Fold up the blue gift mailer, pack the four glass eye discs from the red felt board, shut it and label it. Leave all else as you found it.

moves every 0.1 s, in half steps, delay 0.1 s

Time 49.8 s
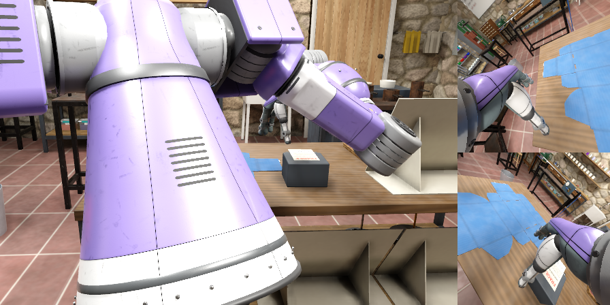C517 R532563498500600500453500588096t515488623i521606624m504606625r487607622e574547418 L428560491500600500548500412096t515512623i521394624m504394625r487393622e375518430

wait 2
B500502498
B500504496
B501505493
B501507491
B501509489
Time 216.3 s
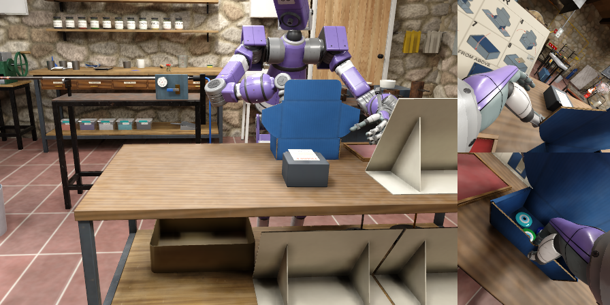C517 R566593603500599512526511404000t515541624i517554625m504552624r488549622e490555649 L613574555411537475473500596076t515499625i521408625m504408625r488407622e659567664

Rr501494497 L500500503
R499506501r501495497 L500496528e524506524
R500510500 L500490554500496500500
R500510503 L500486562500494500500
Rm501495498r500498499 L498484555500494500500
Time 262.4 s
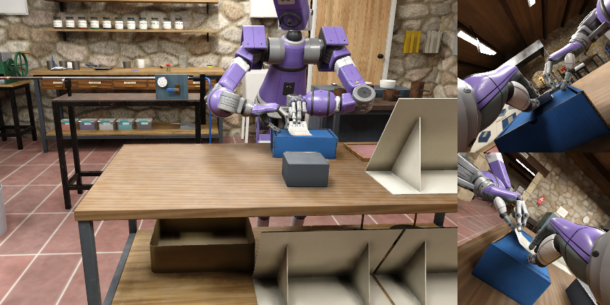C517 R550579589558582503582442505011t515535624i521561625m504561625r487561622e490561654 L567576605496562421503579561000t515460624i523449626m506449625r490460563e645561650

Rt500495501 L501498501r500500497
L501498504t501485495r500499497
Rt500494501 Lt501485494
Lr500499497
hold
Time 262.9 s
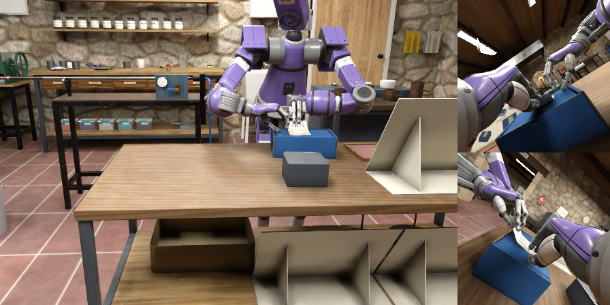C517 R550579589558582503582442505011t515535624i521561625m504561625r487561622e490561654 L567576605496562421503579561000t515461624i524451625m506450626r490459558e645561650

Rt499494501
Rt499493501 L500498497503500500500t502485495r500499499
Rt499493502 L500492492507502499500
L499488487510504499500
Rt500493502 L500492486510502499500
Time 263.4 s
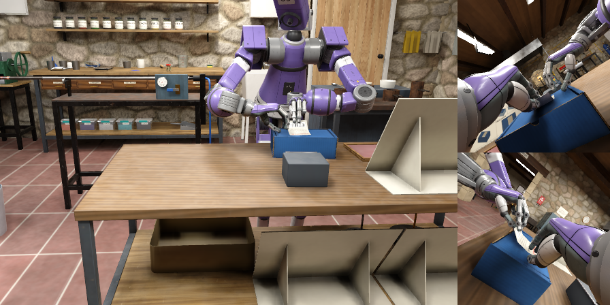C517 R550579589558582503581442505012t515534624i521561625m504561625r487561622e490561654 L567575604495564423504577564000t515461624i524451625m506450626r490458556e646560650

Rt500492502 L500498486510502499500
L500502483510504499500
L500508486508504500500
Rt499491502 L499516490
L499518496503500500500
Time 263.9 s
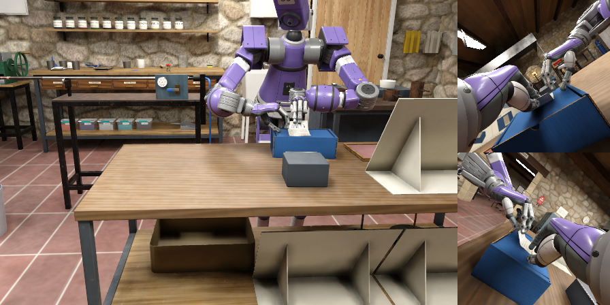C517 R550578589558582503581442505012t515534624i521561625m504561625r487561622e490561654 L567576601494570429506571570000t515461624i524451625m506450626r490458556e647558649

hold
hold
Rt499491501
L499502499
R509498494501500504500t499490501
R524480485501500513500
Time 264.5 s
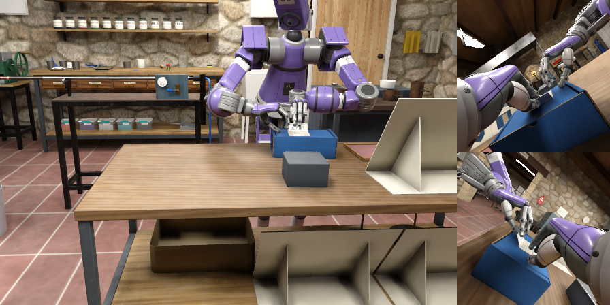C517 R551578589557582503582443505014t515532624i521561625m504561625r487561622e490560653 L567577601494571430506571570000t515461624i524451625m506450626r490458556e647559649

R543474478500500517500
R560482472498500516500t500501500
R564494474498500516500t501507499
R557498478498500516500
R544502485500500511500t500505499
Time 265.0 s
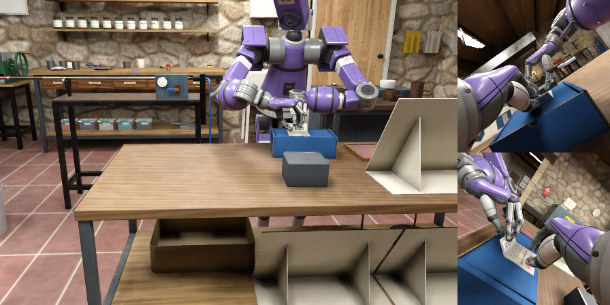C517 R564575582544590503590456505016t515530625i521561625m504561625r487561622e499555644 L567577601494571430506571571000t515461624i524451625m506450626r490458556e647559649

R527510490
R514518494
R509526497t500501500e501504501
R506526500e500504503 Le501494496
hold
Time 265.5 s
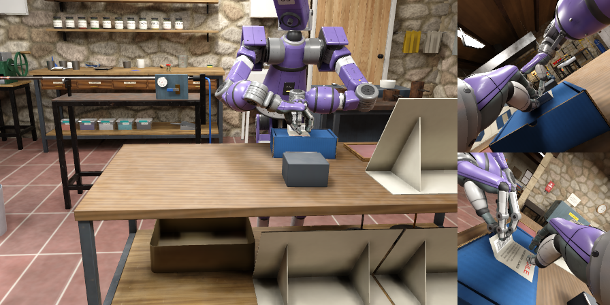C517 R569579581542590503590457505011t516535623i521561625m504561625r487561622e502555642 L567577601494571430506571571000t515461624i524451625m506450625r490458556e647559649

R501510510499500501500
R504510524t499496501
R504510535t500495502 L499502499
R501510538t502493502
R501508535t502492503
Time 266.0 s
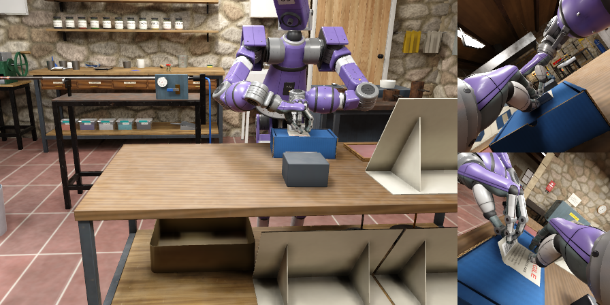C517 R569579587542591502591458505008t513538623i521561625m504561625r487561622e498558646 L567577601494571430506571570000t515461624i524451625m506450625r490458556e647558649

R500508525t503491503
R500510514t503490503
Rt504489502 Lt503484494r500499500
R499510504t505488502
hold
Rt505487503
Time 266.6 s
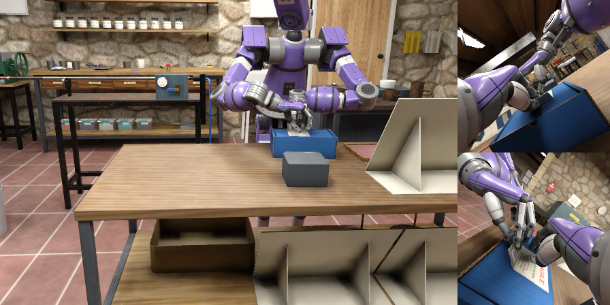C517 R570579590542591502591458506010t513536623i521561625m504561625r487561622e496560648 L567577601494571430506571571000t515461624i524451625m506450625r490457556e647558649

Rt505487503 L499500499t501492498i499503499m500503498
Rt505486503 L500498497t499500500i500499500m500501500
Rt505486503 L499496496t500501500m500499500
Rt505486503 L499496496t500501500i500498501m500498500
Rt504485503 L499496499t500501500i501494502m500497500
L500496503t501502499i501494501m500496500
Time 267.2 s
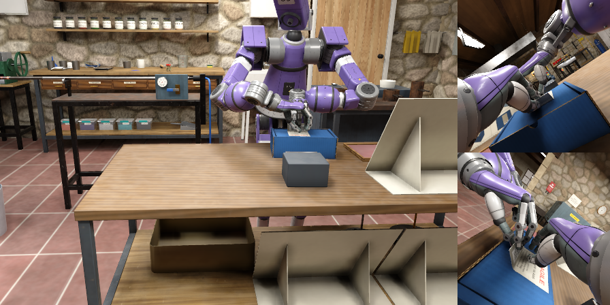C517 R570579590542591502590458505011t516535624i521561625m504561625r487561622e496560648 L567577600494571430506571571000t515464625i523451625m506449625r490457556e647558648

Rt504484503 L500496508t500508499i500487500m500490500r500502504
Rt503484503 L500496514t500510499i499490499m500490500r500501505
R499512501 L500496517t500509499i500491499m500492500r500501505
Rt497485503 L500498517r500501505
Rt495485503 L500498517i500499500r500501504
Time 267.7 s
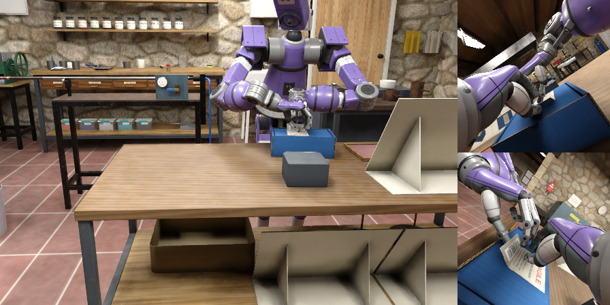C517 R570579590542591502590458505013t523533624i521561625m504561625r487561622e496560648 L567576602494571430506571570022t515475624i523438625m506438625r490458561e647559649

R500514500500500500500t493485502 L501496518t500500499r500501504
Rt492485502 L500496520t500499499
R499514499t490485502 L500496520t500498499
Rt488485502 L498496518t500498500e497498497
Rt488485501 Lt500498500
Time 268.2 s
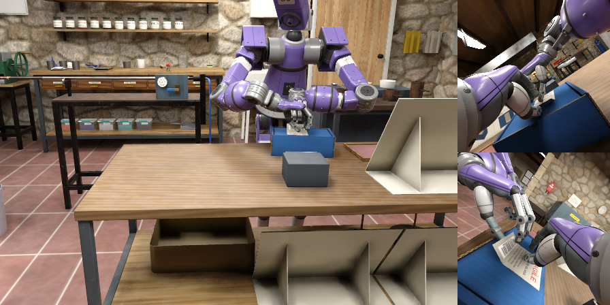C517 R570579590542591503590458505013t521533625i521561625m504561625r487561622e496559648 L567576606494570429506571570024t515475624i524437625m506437625r490460566e647560650

Rt487485501 Lt500498500
Rt486485501 Lt501498500
Lt501498500
R504516499499500507500t488486501
R517516500498500518500 Lt500497500
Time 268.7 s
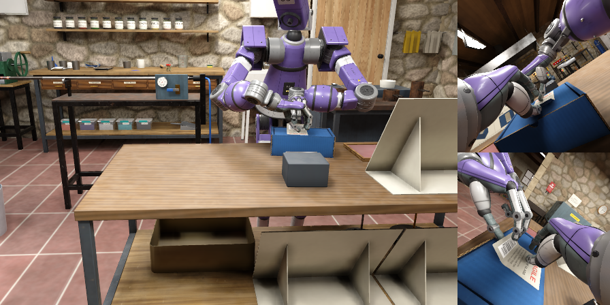C517 R570579591542591503591458505013t516533624i521561625m504561625r487561622e496559648 L567575608494571429506571570021t515472624i524437625m506437625r490460566e647559649

R524516502498500527500t488486501
R525516503498500530500
R520520500498500530500
R516524496498500530500t493493500
R510526493498500530500t494496500
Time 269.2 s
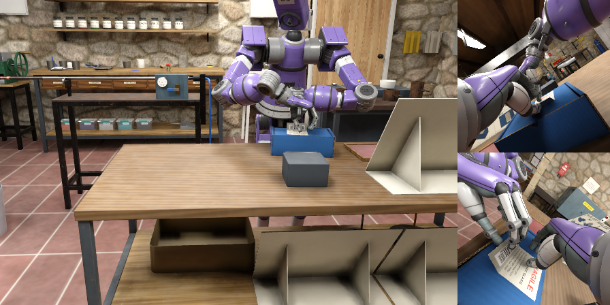C517 R574579591518598501598482505021t512525625i521561625m504561625r487561622e500553642 L567575608494571429506571570018t515470624i524437625m506437625r490460566e647559649

R507528493497498528500t494499500
R504528493498498521500t494501500 L501500499
Rt494503500 L501500504
Rt493504499 L501500510
R497522494t493506499 L501500510
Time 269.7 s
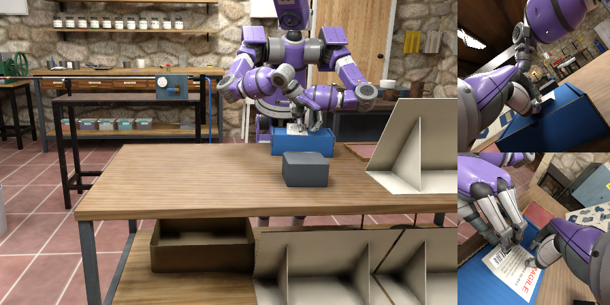C517 R575580591499600500600501506022t514524626i521561625m504561625r487561622e504550638 L567575609494571430506571570018t515470624i524437625m506437625r490460566e647560650

Rt494507498 L501500510
Rt494508498 L501500510
Rt493509497 L501498510
R500522497500500497500t493510497 L501498510
Rt493511497 L501500507
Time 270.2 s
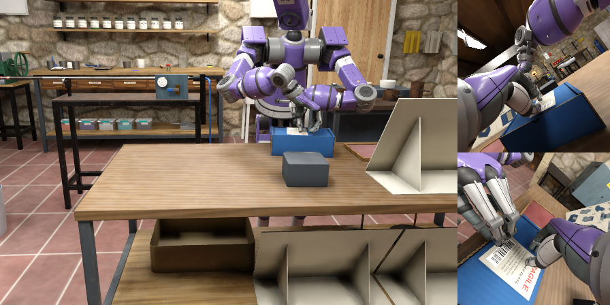C517 R574580590499600500600501505019t515527625i521561625m504561625r487561622e504550638 L567574612494571429506571570018t515470624i524437625m506437625r490460566e647561650

Rt494511497
Rt494511497
Rt495512497
hold
hold
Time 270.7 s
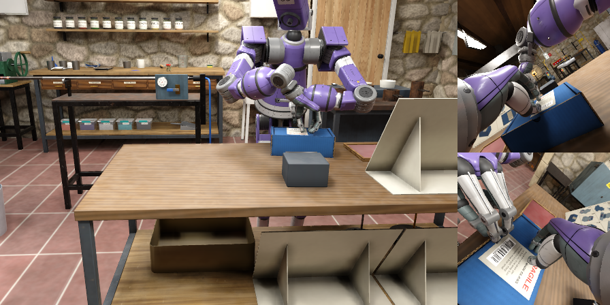C517 R574580590499600499600501505012t512534623i521561625m504560625r487561622e503550638 L568574613494571430506571570018t515470624i524437625m506437625r490460566e647561651

Rt499507499
Rt500506499 L501502496
Rt501504500
Rm500501501 L501502496
Rt502502500
Rt502501500m500501500
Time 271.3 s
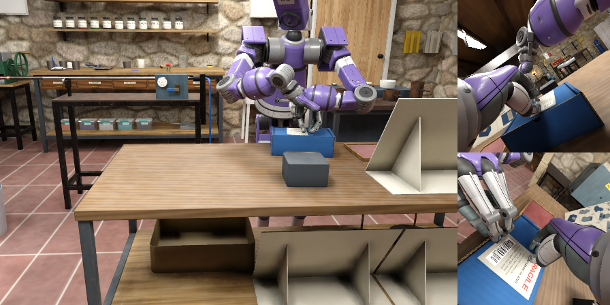C517 R574580590500600499600500505009t512536624i521561625m504560625r487561622e503550638 L568575613494571430506571570018t515470624i524437625m506437625r490460566e647561651

R501520501503500497500t503500500 L506496497t500504500i500496500m500496500
R501514501503498483500 L535474496t500509500i500491500m500491500e534478497
R499510504504498470500t503500501 L567454490503502500500t500514500i500486500m500486500e569458502
R494510514503500463500t504500501 L584454471507504499500t500517500i500483500m500483500e595444510
R491510525503500460500m500499500 L587464454511504497500e603434519
R493510541503500463500t504498501 L587472443513506499500e600428530
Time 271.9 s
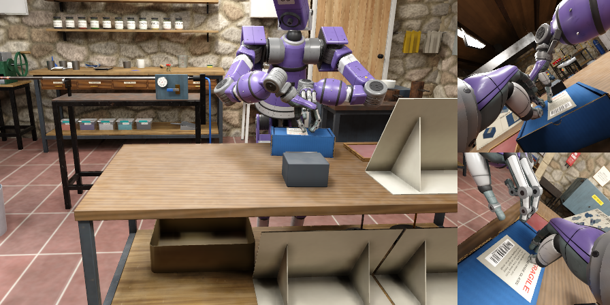C517 R574580591520598500598480506009t513538624i521561625m504561625r487561622e498556645 L582566609493573432508568573051t515486624i524420625m506420626r490460566e665550652

R495510552504500470500t504495501 L582476438514506500500t500503500e595428539
R497510557503500483500t504493502 L584480437513506499500e582430543
R495508555t504491502 L585480433514506497500
R486508542t503490502 L584480431514506497500
R473508527t503489502 L580480430513506499500
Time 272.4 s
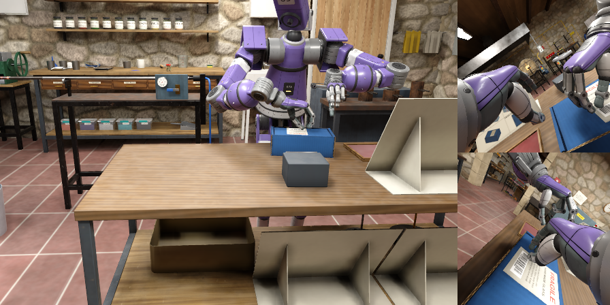C517 R574580603537593501593463505007t516539623i521561625m504561625r487561622e491563654 L601562594491581441513559580060t515491624i524416625m506416625r490460566e683535661

R465508510t502489502 L578482428513506499500
R460508494t500489502 L571484433513506499500
R470506473t499488503 L543490458508504500500e510470507
R482506453t497487503 L516496485
R489506441t495487503
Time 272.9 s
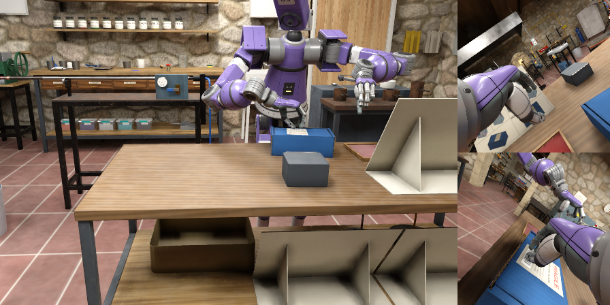C517 R566580603538593502592462505010t521536623i521561625m504561625r487561622e488561655 L620557578489587451517550585060t515491624i524416625m506416625r490460566e690523668

R492506438t493487503 L499502499
R493506439t491486502
R498508441t490487502
R510510456t489487502
R524510473t489487502e523490480
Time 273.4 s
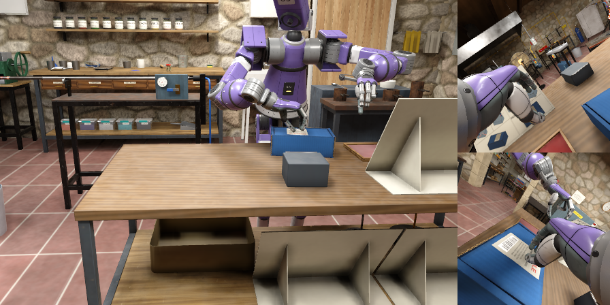C517 R565579589538593503592462505012t520534624i521561625m504561625r487561622e495558648 L620557578490587451517550585060t515491624i524416625m506416625r490460566e690524667

R530512490
R528514497t490490501
R518516502t491492500
R508518500t492494500
Rt494496500
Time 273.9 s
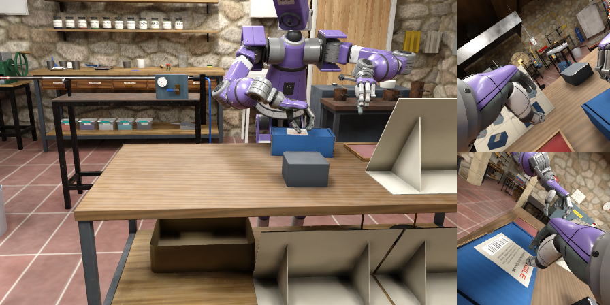C517 R570578586537593502593463505018t513528625i521561625m504560625r487561622e499556644 L620557578490587451517550585060t515491624i524416625m506416625r490460566e690524667

Rt495497500
R504512499t495493500i500504500m500504500r500504500
R504482499t496487500i500510500m500510500r500509500
R497448500t497479499i500514500m500515500r500514500
R470430507t502482499i500517500m500517500r500512500
R439438515t505491499i500514500m500515500r500515500
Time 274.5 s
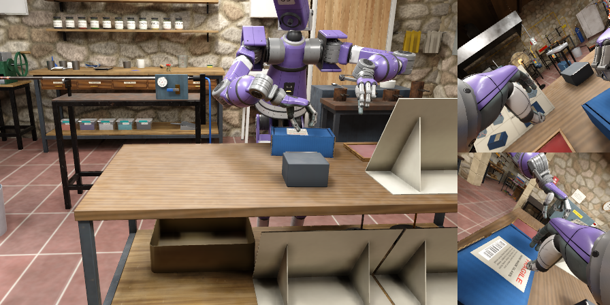C517 R570571586537593502593463505044t509513624i521572625m504573625r487573622e497553643 L620557578489587451517550585060t515491624i524416625m506416625r490460566e690524667

R418452519t505498500m500509500
R412464519501502499500t503501500
R419472518500514497500
R428476515500526497500
R431480515500534497500e430492560
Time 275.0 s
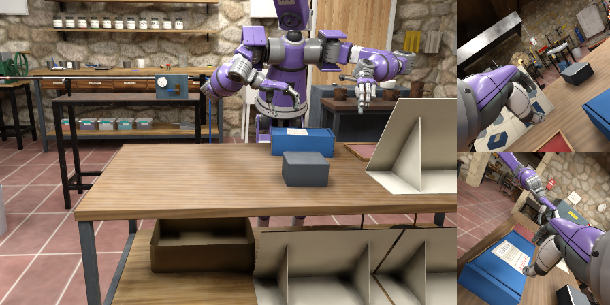C517 R549560591538592499592462499061t515509624i521584625m504584625r487585622e481551653 L620557578489587451517550585060t515491624i524416625m506416625r490460566e690524667

R436482512501536496500
R438484511501536496500
R442488510499534496500
R449492508499534496500
R456496507500532497500
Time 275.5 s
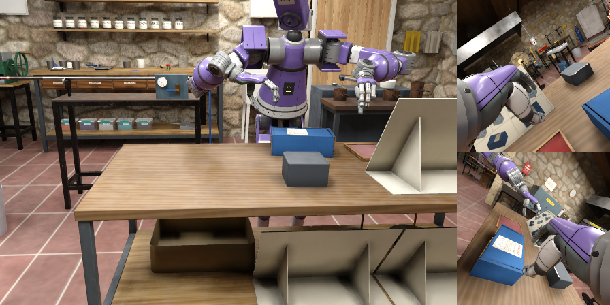C517 R533556593539591486586459470061t515509624i521584625m504584625r487585622e466548669 L620557578489587451517550585060t515491624i524416625m506416625r490460566e690524667

R472498503500522497500
hold
R499500499500500500500
hold
L500500500
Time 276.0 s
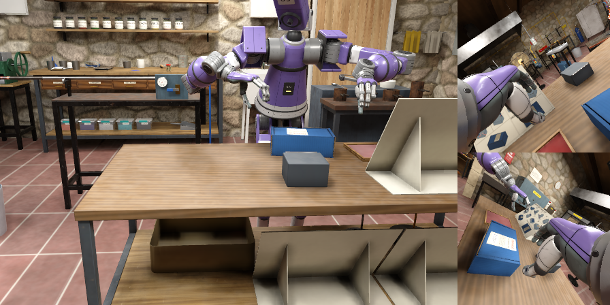C517 R528555593538591481581457459061t515509624i521584625m504584625r487585622e463546674 L620557578490587451517550585060t515491624i524416625m506416625r490460566e690524667

hold
hold
hold
hold
hold
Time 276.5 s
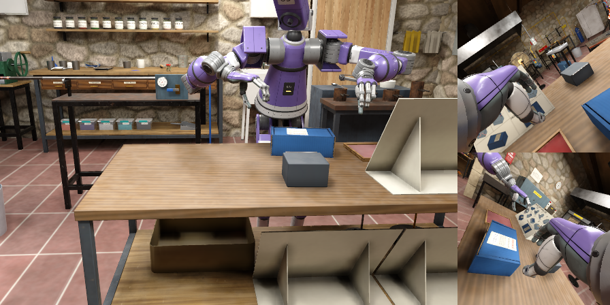C517 R528555594538591481581458459061t515509624i521584625m504584625r487585622e463546674 L620557578490587451517550585060t515491624i524416625m506416625r490460566e690524667

hold
hold
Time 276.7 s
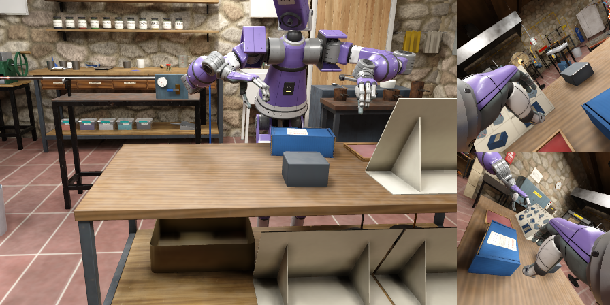C517 R528555594538591481581458459061t515509624i521584625m504584625r487585622e463546674 L620557578490587451517550585060t515491624i524416625m506416625r490460566e690524667

hold
hold
hold
hold
hold
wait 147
done
